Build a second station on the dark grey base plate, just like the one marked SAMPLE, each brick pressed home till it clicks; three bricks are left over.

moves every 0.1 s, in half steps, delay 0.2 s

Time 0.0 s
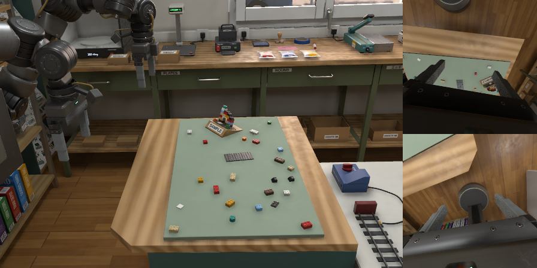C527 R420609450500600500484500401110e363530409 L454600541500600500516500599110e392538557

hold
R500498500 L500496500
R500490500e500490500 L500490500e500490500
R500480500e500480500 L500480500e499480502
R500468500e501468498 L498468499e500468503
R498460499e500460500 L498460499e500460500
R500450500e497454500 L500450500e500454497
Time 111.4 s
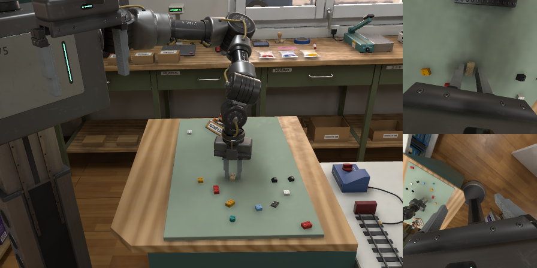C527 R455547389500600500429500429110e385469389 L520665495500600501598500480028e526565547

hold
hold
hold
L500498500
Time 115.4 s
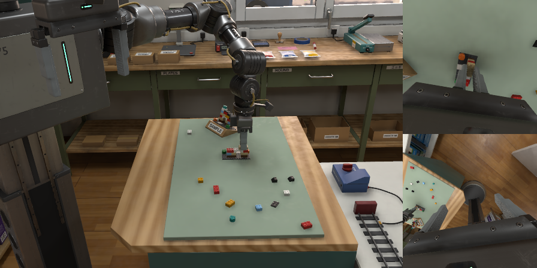C527 R455547389500600500429500429110e385469389 L531658527500600500496500400015e510555574

L498526499
L498526499499500504500
L498524499500500507500
hold
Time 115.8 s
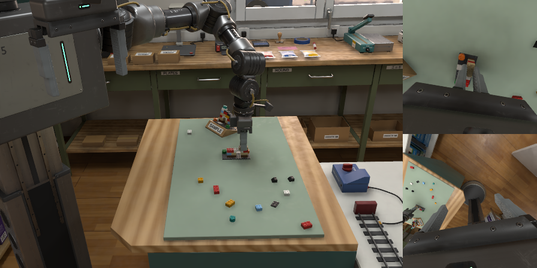C527 R454547389500600500429500429110e385469389 L531658527501600500496500400015e510555573

hold
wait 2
L500512500499500502500
L499502502500500500514
L500500500500500500507
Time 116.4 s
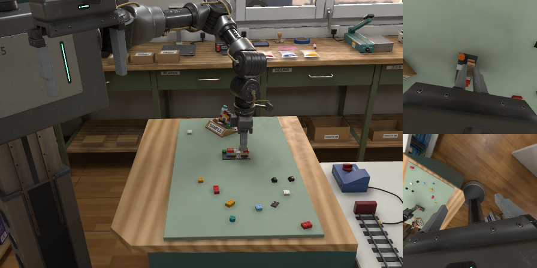C527 R454547389500600500429500429110e385469389 L531658527499600500496500400015e511555573

hold
L500500500
L497496500
L498482499
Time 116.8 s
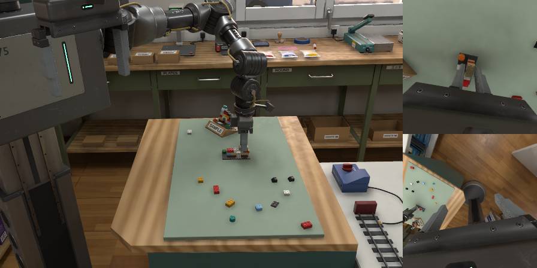C527 R455547389500600500429500429110e385469389 L532658527499600500496500400022e511555573

L500468497500500500506
L498466489500496500500
L493474475500490500500
L488486446500482500500
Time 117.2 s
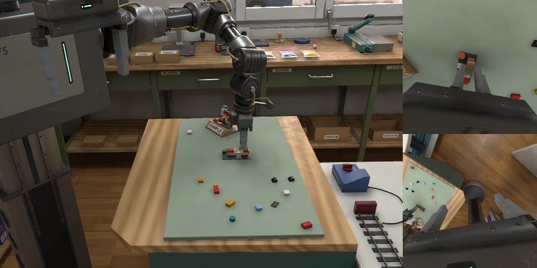C527 R455547389500600500429500429110e385469389 L531655527500600500496500400022e510554574

L481494421500472500500
L474500391500462500500e561516424
L469502373500454500500
L469504360500450500500
